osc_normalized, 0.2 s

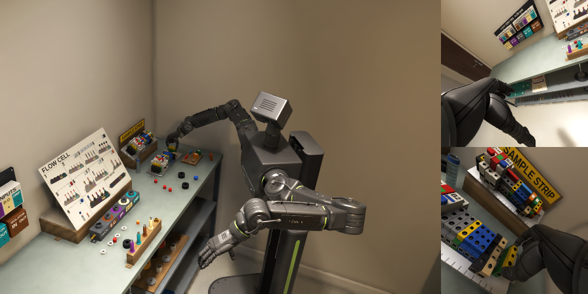R 375 -696 69, 1 0 -100, 83 -56 1, 26, tips 13 12 104, 13 63 105, 5 38 53, -9 36 47, -18 35 42. L 362 465 351, 0 0 -100, -100 0 0, 81, tips 13 10 103, 18 -89 104, 3 -90 105, -11 -90 102, -24 -88 86. Base. Camera 589 1232 1193, -22 -84 -49, -97 21 8

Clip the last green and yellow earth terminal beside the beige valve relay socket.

[0.013, 0.025, -0.013, 0.000, 0.000, 0.000, 0.74, 0.000, 0.000, 0.000, 0.000, 0.000, 0.000, 0.000, 0.000, 0.000, 0.000, 0.000, 0.000, 0.000, 0.000, 0.000, 0.000, 0.000, 0.000, 0.000, 0.000, 0.000, -1.00, 0.000, 0.000, 0.000, 0.000, 0.000, 0.000, 0.000, 0.000, 0.000, 0.000, 0.000, 0.000, 0.000, 0.000, 0.000, 0.000, 0.000, 0.000]
